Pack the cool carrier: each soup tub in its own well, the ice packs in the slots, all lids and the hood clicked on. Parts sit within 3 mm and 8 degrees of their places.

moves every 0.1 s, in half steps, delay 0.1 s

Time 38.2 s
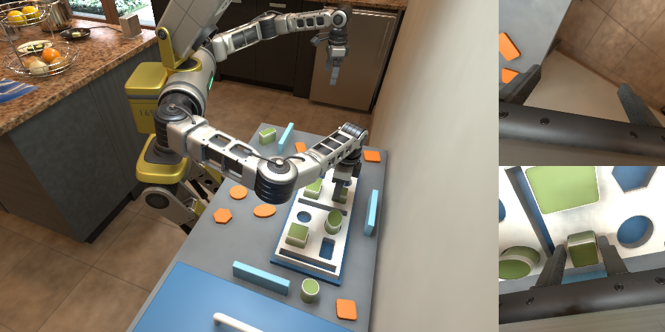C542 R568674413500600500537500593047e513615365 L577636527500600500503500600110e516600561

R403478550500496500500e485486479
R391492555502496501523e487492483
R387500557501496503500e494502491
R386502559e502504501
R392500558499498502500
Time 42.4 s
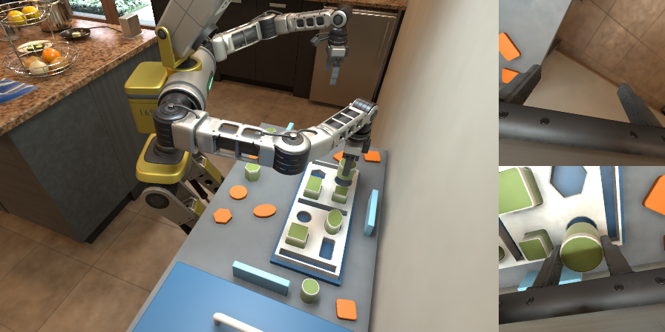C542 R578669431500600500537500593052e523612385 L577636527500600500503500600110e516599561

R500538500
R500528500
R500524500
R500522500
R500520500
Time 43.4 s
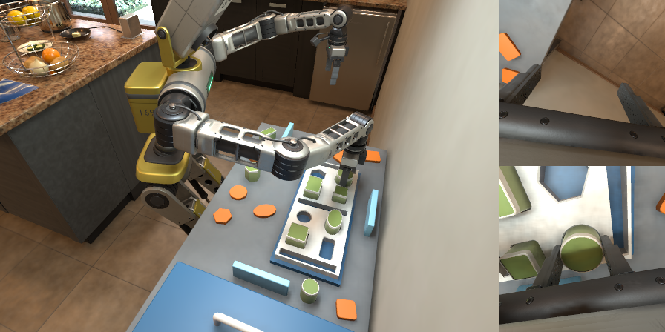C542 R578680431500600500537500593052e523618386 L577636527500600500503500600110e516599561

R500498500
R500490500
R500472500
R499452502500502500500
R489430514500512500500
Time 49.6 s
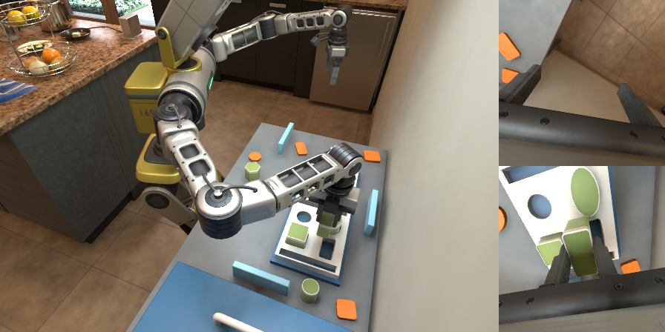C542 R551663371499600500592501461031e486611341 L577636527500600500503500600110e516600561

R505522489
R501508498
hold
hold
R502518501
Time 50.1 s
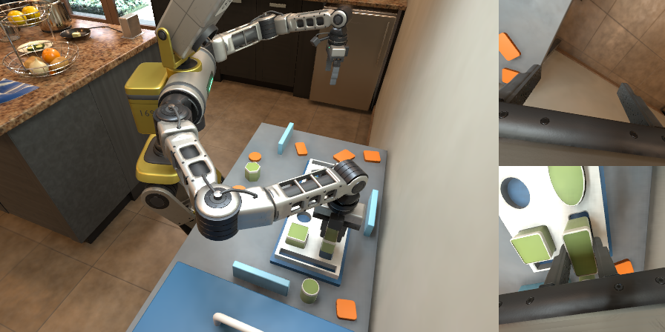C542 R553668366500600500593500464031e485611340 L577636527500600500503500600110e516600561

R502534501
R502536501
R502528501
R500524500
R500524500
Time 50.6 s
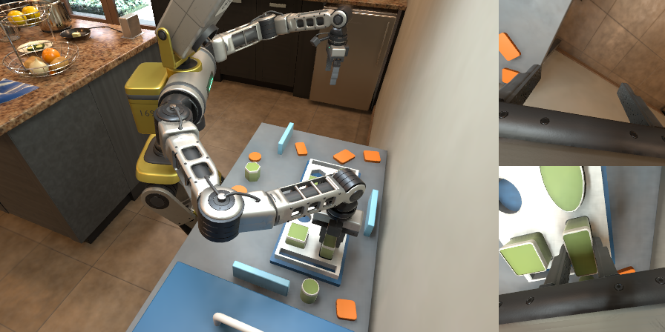C542 R553676366500600500593500464031e486613341 L577636527500600500503500600110e516600561

R500522500
R499514502
R499506502
hold
hold
R502500501502500501510
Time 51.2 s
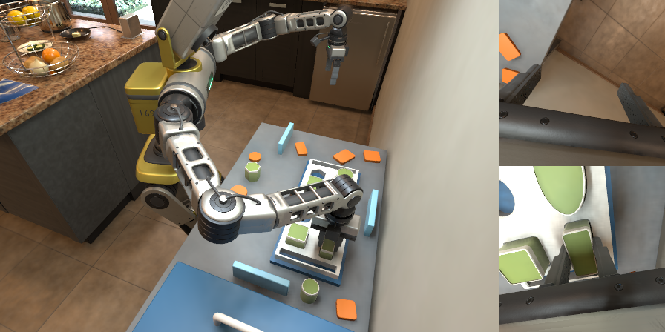C542 R553680366500600500593500464031e486615341 L577636527500600500503500600110e516600561

R502500501502500501508
R502498501500500500500
R500492500
R500476500
R498460496501502498500
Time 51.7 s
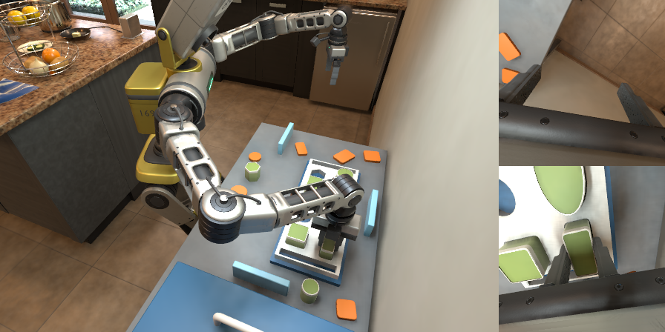C542 R553679366499600500593500464038e486615341 L577636527500600500503500600110e516600561

R484456473500514500500
R468458445500526500500
R455472420500536500500
R448488409500542500500
R448500409502542501500
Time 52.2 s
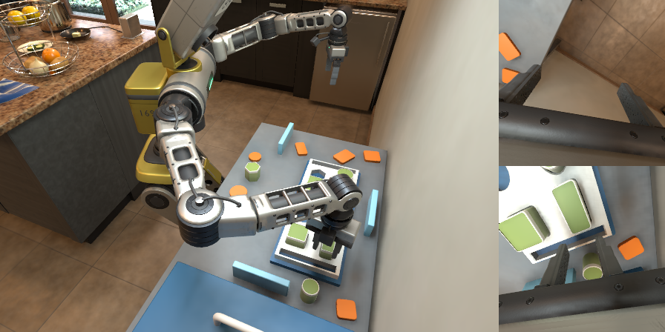C542 R546669353500600500584500445039e477612337 L577636527500600500503500600110e516600561

R454504418500538500519
R466510441499528502500
R480514464499518502500
R491510485
hold
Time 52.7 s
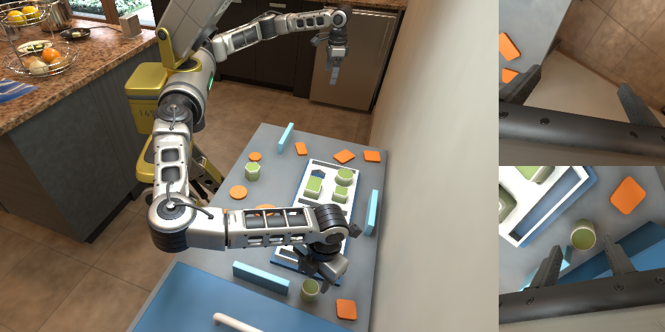C542 R537671337500600500566501425058e465611334 L577636527500600500503500600110e516600561

hold
hold
R501526498
R501552498
R499560497
R500552500
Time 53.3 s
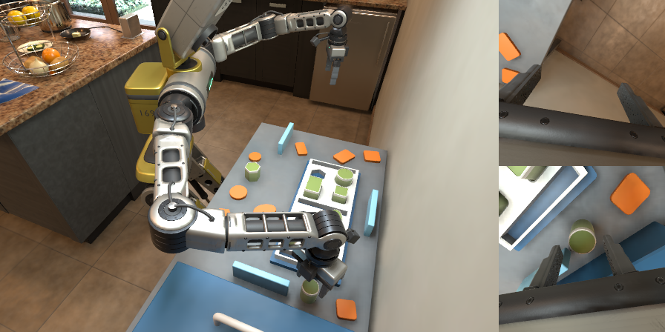C542 R537676336499600500566501425058e466612334 L577636527500600500503500600110e516600561

R500530500
R500510500
hold
R500500500500500500460
R500500500500500500460
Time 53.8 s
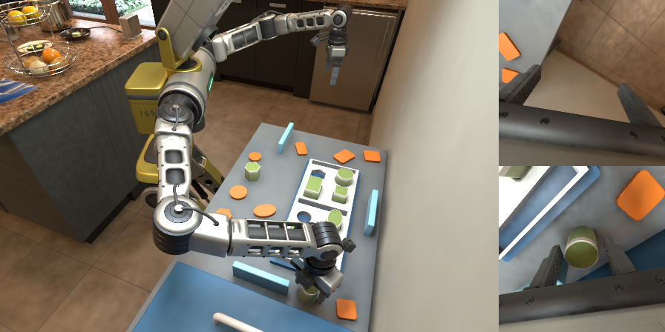C542 R537684336499600500567500425058e466613334 L577636527500600500503500600110e516600561

R500500500500500500460
R500500500501500498490
R500500500500500500490
R500500500500500500490
R502496501
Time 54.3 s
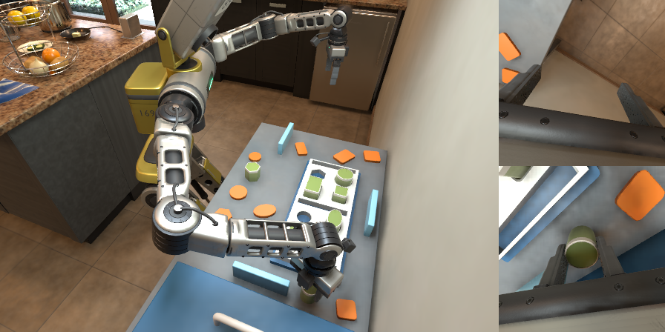C542 R537684336500600500567500425040e466613334 L577636527500600500503500600110e516600561

R501480503
R501462510
R502442534
R506430563500502500500
R506432586e516486501
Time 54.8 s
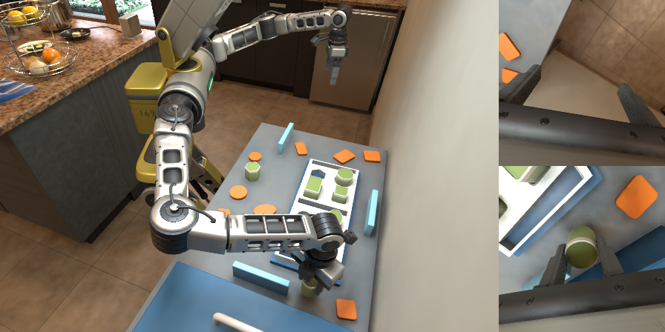C542 R537676340500600500566500425040e465612334 L577636527500600500503500600110e516600561

R507444599500502500500e527488505
R509462607500504500500e538492507
R509478611
R509490614
R508500613502502501500
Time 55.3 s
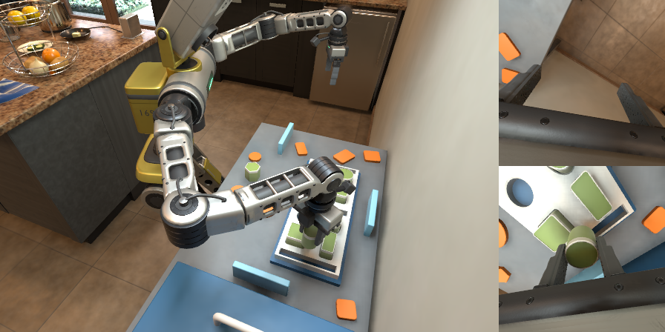C542 R539663366500600500564500424040e473610336 L577636527500600500503500600110e516600561

R507510606502504501500
R509516592500504500500
R505522564
R501524536
R500516514
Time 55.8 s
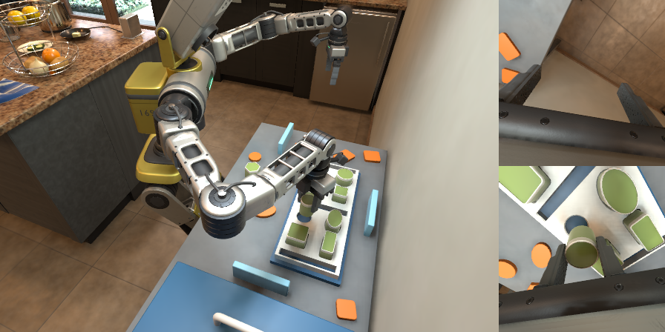C542 R540666391500600499563500422040e488612342 L577636528500600500503500600110e516600561

hold
hold
hold
hold
R501518498
R501536498
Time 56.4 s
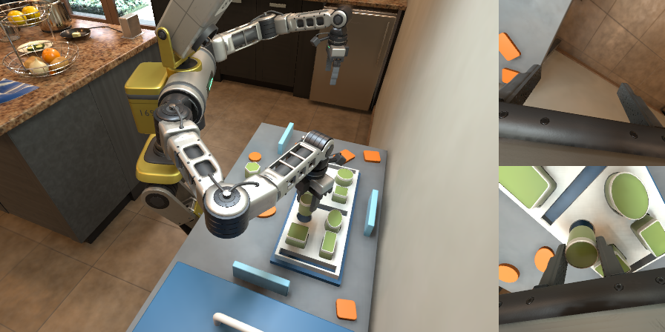C542 R540668393500600500563500422040e489613343 L577636527500600500503500600110e516600561

R500538500
R500530500
R499524502
R500522500e502500501
R500520500
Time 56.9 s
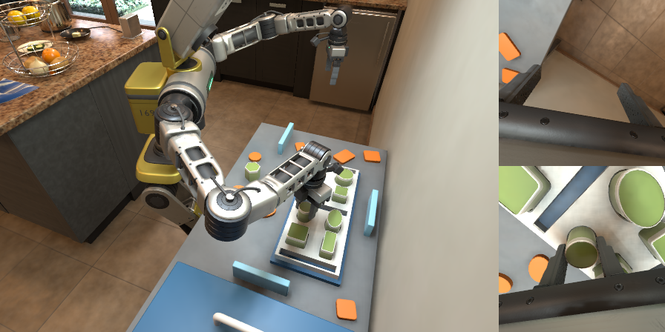C542 R540677393500600500563500422040e489616343 L577636527500600500503500600110e516600561

R500514500
R500508500
hold
hold
R500502500500500500510
R500500500500500500508
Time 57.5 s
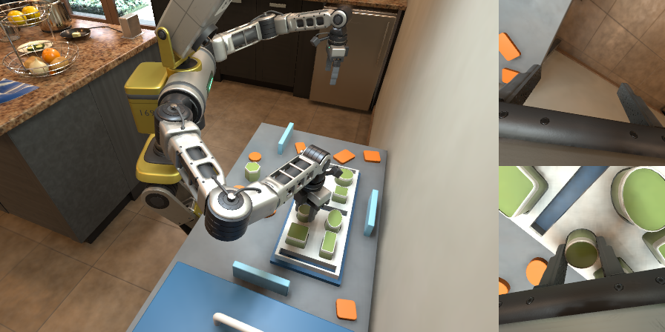C542 R540680393500600500563500422040e489616343 L577636527500600500503500600110e516600561

R500496500
R502490501
R500472500
R498450503
R485430521500494500500
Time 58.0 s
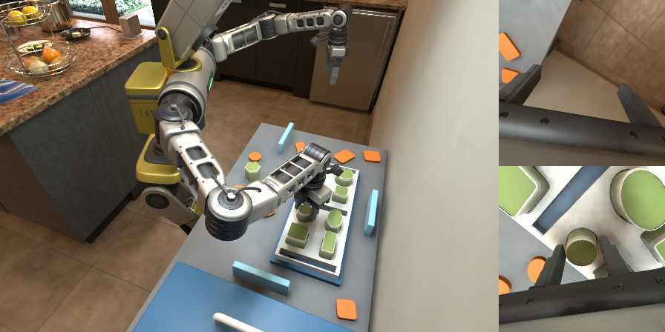C542 R540677393500600500563500422048e489615343 L577636527500600500503500600110e516600561

R468424544500488500500
R446450572500480500500
R429484595500474500514
R421506604499472502500e550502533
R420512606499472502500e561502542
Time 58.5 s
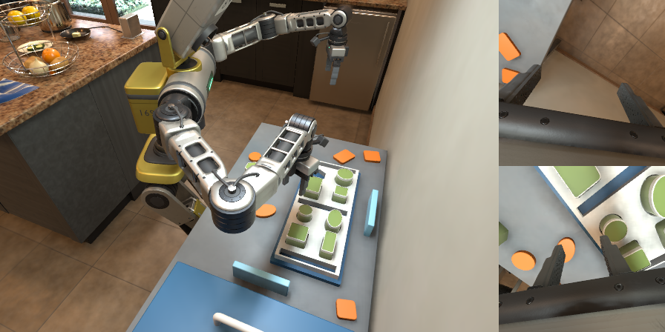C542 R530663407501600500573500431063e493611345 L577636527500600500503500600110e516600561

R420512606502472501500
R420512606502472501500
R425512602502474501500
R430514593502476501500
R451524564502482501500
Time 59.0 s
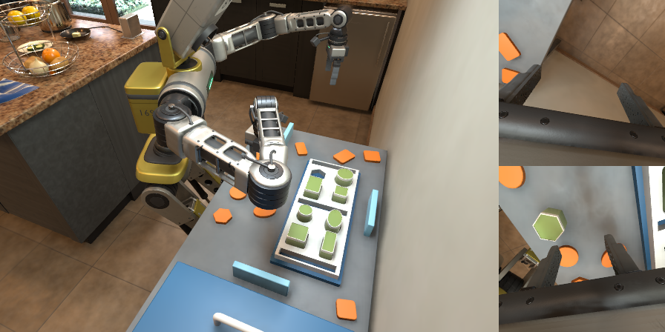C542 R509666435500600500588499452062e512614363 L577636527500600500503500600110e516600561

R476530532500490500500
R494520510
R498508503
hold
hold
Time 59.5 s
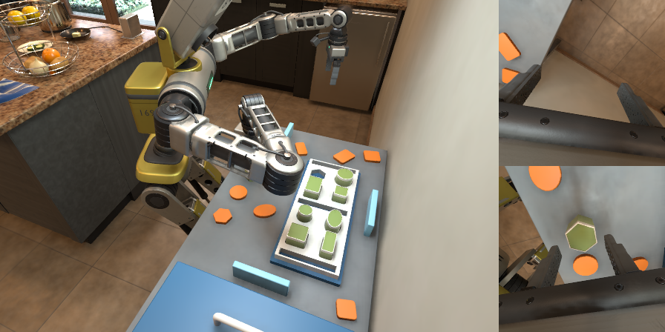C542 R502671444500600500592500460062e518617374 L577636527500600500503500600110e516600561

R501526498
R501550498
R501558498
R500550500
R500532500
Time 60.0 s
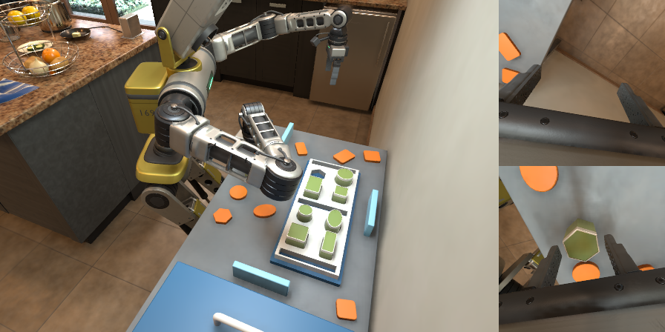C542 R502680444500600500592500460062e517622373 L577636527500600500503500600110e516600561

R500510500502500501460
R500500500502500501460
R500498500500500500460
R500500500500500500490
R500500500500500500490
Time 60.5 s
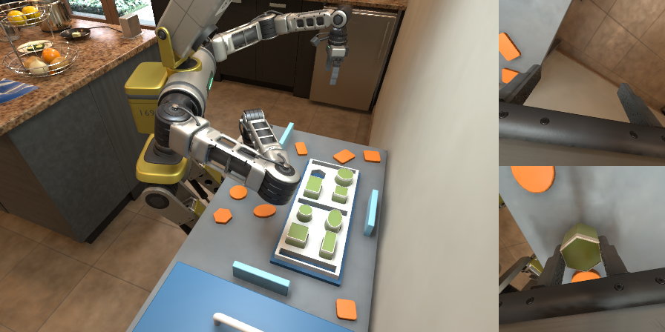C542 R502684444500600500592500460046e516625373 L577636527500600500503500600110e516600561

R500500500500502500490
R502496501e503492502
R510480499500500500500e504480498
R525466497
R563460494500498500500
R597462492
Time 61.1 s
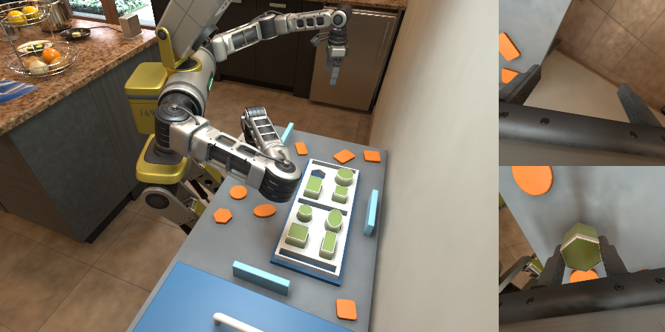C542 R504680444500600500591500459046e517621372 L577636527500600500503500600110e516600561

R615466489500498500500
R621472488500496500500
R621474488
R621474488499498497500
R615478489499496497500
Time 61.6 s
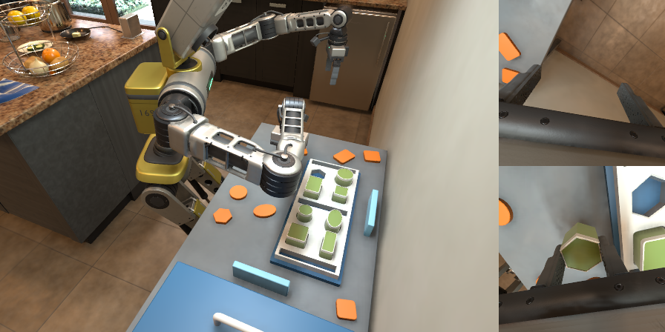C542 R533671441499600500592501462046e517615371 L577636527500600500503500600110e516600561

R607482491
R580490493
R553500495
R524504499
R507504500
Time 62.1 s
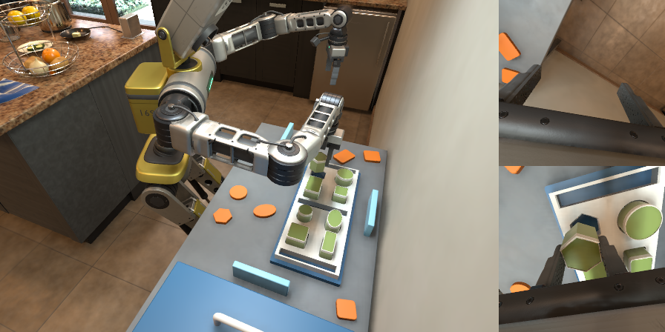C542 R557668439499600500593501463046e520613377 L577636527500600500503500600110e516600561

hold
hold
R498518499
R498534499500498500500
R500538500
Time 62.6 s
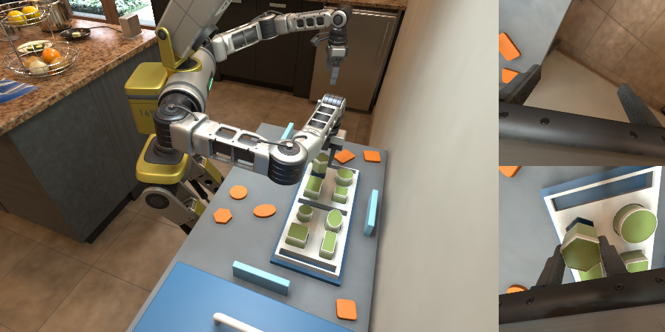C542 R558670439500600500593500463046e520614378 L577636527500600500503500600110e516600561

R501528503500500500500
R499524502
R500522500
R500520500
R500516500
